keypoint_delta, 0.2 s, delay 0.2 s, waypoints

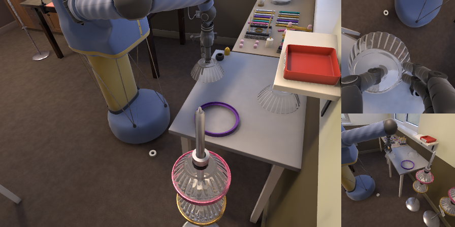R 132 689 1091, 1 99 13, 0 -13 99, 33, tips 0 -37 176, 15 19 178, -15 19 178. Base. Camera 1500, -7 71 70, 99 10 0

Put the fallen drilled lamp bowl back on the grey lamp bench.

R499496505501504476501497523t500486500i500522500m500521500 B500500500
